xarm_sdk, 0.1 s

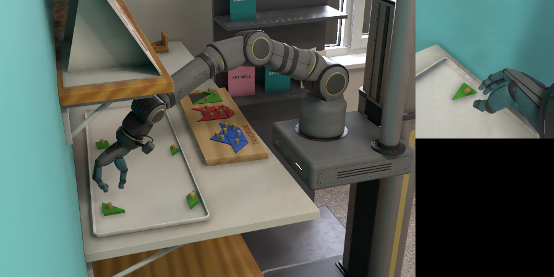R 675 145 64, -3 0 -100, 99 -14 -3, 23, tips 13 22 105, 21 57 105, 5 57 105. Base. Camera 729 1294 736, -22 -87 -44, -96 26 -3
arm.set_servo_cartesian([675.2, 144.9, 63.6, -178.4, 0.3, 81.8])
arm.set_gripper_position(240)
arm.move_thumb(12.7, 21.7, 104.8)
arm.move_index(20.6, 57.1, 105.4)
arm.move_middle(5.3, 57.0, 105.1)
base.move(0.0, 0.0, 0.0)

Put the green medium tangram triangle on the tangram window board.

arm.set_servo_cartesian([689.6, 165.3, 52.9, -180.0, 0.2, 82.9])
arm.set_gripper_position(247)
arm.move_thumb(12.9, 20.9, 104.8)
